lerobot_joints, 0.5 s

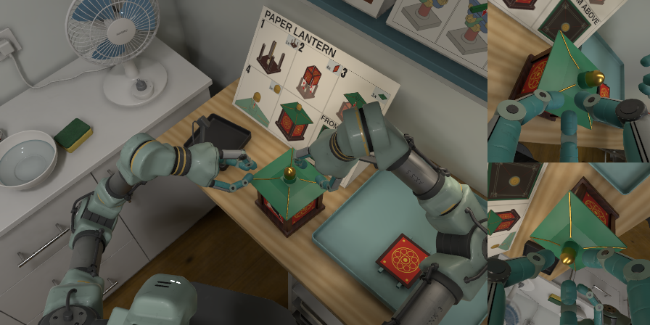R joints 90 35 -52 108 -132 129 52, 492 -116 226, 23 34 -91, -90 43 -7, 34, tips 0 -25 147, 21 12 146, -22 12 147. L joints 55 27 -28 126 -142 105 -23, 487 33 175, 39 -74 -55, 25 -49 83, 13, tips 0 15 146, 13 -7 146, -12 -7 147. Torso joints 261. Base. Camera -32 -168 1033, 52 21 -83, 26 -96 -8
{"right_j1.pos": 90.2, "right_j2.pos": 34.7, "right_j3.pos": -52.2, "right_j4.pos": 107.6, "right_j5.pos": -132.3, "right_j6.pos": 129.2, "right_j7.pos": 51.7, "right_grip.pos": 24, "right_thumb_x.pos": 0.0, "right_thumb_y.pos": -25.3, "right_thumb_z.pos": 146.5, "right_index_x.pos": 21.3, "right_index_y.pos": 12.1, "right_index_z.pos": 146.4, "right_middle_x.pos": -21.5, "right_middle_y.pos": 12.2, "right_middle_z.pos": 146.6, "left_j1.pos": 55.5, "left_j2.pos": 27.4, "left_j3.pos": -27.9, "left_j4.pos": 126.0, "left_j5.pos": -141.6, "left_j6.pos": 104.6, "left_j7.pos": -23.1, "left_grip.pos": 9, "left_thumb_x.pos": 0.0, "left_thumb_y.pos": 15.4, "left_thumb_z.pos": 146.3, "left_index_x.pos": 12.5, "left_index_y.pos": -6.9, "left_index_z.pos": 146.5, "left_middle_x.pos": -12.5, "left_middle_y.pos": -7.0, "left_middle_z.pos": 146.5, "t1.pos": 261.3, "forward.pos": 0.0, "left.pos": 0.0, "turn_left.pos": 0.0}

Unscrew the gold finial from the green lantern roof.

{"right_j1.pos": 98.2, "right_j2.pos": 22.5, "right_j3.pos": -65.8, "right_j4.pos": 92.9, "right_j5.pos": -137.7, "right_j6.pos": 140.9, "right_j7.pos": 112.6, "right_grip.pos": 24, "right_thumb_x.pos": 0.0, "right_thumb_y.pos": -25.4, "right_thumb_z.pos": 146.5, "right_index_x.pos": 21.6, "right_index_y.pos": 12.1, "right_index_z.pos": 146.5, "right_middle_x.pos": -21.6, "right_middle_y.pos": 12.2, "right_middle_z.pos": 146.5, "left_j1.pos": 53.5, "left_j2.pos": 27.0, "left_j3.pos": -27.3, "left_j4.pos": 126.1, "left_j5.pos": -141.6, "left_j6.pos": 102.5, "left_j7.pos": -23.9, "left_grip.pos": 10, "left_thumb_x.pos": 0.0, "left_thumb_y.pos": 15.4, "left_thumb_z.pos": 146.3, "left_index_x.pos": 12.8, "left_index_y.pos": -7.2, "left_index_z.pos": 146.6, "left_middle_x.pos": -12.7, "left_middle_y.pos": -7.2, "left_middle_z.pos": 146.7, "t1.pos": 262.3, "forward.pos": -0.1, "left.pos": 0.0, "turn_left.pos": 0.0}
